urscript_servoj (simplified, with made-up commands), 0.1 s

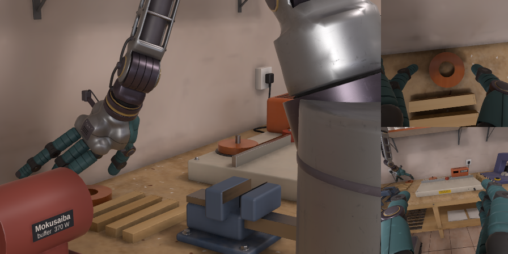R joints 35 64 19 77 44 75 -41, 748 -95 1130, 5 100 -7, 99 -5 -10, 202, tips 0 -119 232, 37 116 235, 0 116 235, -37 116 235. L joints 42 42 -43 128 -13 -39 124, 147 849 924, 6 61 -79, 99 -11 -1, 160, tips 0 96 232, 37 -164 206, 0 -92 235, -37 -164 206. Torso joints 239. Camera -805 -199 1334, 78 59 -21, 60 -80 -2
right: servoj([0.6178, 1.1203, 0.3390, 1.3499, 0.7742, 1.3125, -0.7116])
right: rq_move(0)
right: set_thumb([0.000, -0.119, 0.232])
right: set_index([0.037, 0.116, 0.235])
right: set_middle([0.000, 0.116, 0.235])
right: set_ring([-0.037, 0.116, 0.235])
left: servoj([0.7414, 0.7246, -0.7581, 2.2304, -0.2197, -0.6864, 2.1628])
left: rq_move(53)
left: set_thumb([0.000, 0.096, 0.232])
left: set_index([0.037, -0.164, 0.206])
left: set_middle([0.000, -0.092, 0.235])
left: set_ring([-0.037, -0.164, 0.206])
set_torso([0.239])

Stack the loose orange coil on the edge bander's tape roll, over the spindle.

left: servoj([0.7443, 0.7354, -0.7534, 2.2239, -0.2143, -0.6895, 2.1644])
left: rq_move(55)
left: set_thumb([0.000, 0.093, 0.232])
left: set_middle([0.000, -0.091, 0.235])
